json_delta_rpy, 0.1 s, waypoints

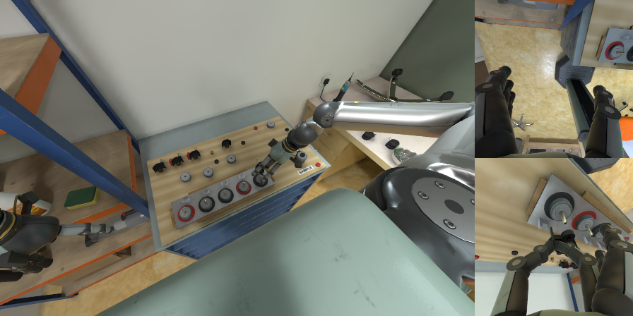R 409 -307 976, 26 34 -90, -61 78 12, 0, tips 0 -7 144, 23 78 145, 0 6 146, -23 78 145. L 346 312 1106, 0 0 -100, 0 -100 0, 126, tips 0 76 145, 23 -74 147, 0 -74 147, -23 -74 147. Base. Camera 118 -33 1550, 53 -25 -81, -43 -90 0

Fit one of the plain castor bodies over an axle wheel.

{"right": {"position": {"x": -5.6, "y": -3.5, "z": -1.0}, "rotation": {"roll": 0.0, "pitch": 0.3, "yaw": 0.0}, "thumb": {"thumb_x": 0.0, "thumb_y": 23.1, "thumb_z": -14.3}, "index": {"index_x": 0.0, "index_y": -0.4, "index_z": 0.2}, "middle": {"middle_x": 0.0, "middle_y": -34.9, "middle_z": -24.8}, "ring": {"ring_x": 0.0, "ring_y": 0.9, "ring_z": -0.2}}, "left": {"position": {"x": 1.1, "y": 1.3, "z": -0.8}}, "base": {"forward": -0.3, "left": 0.0, "turn_left": 0.0}}
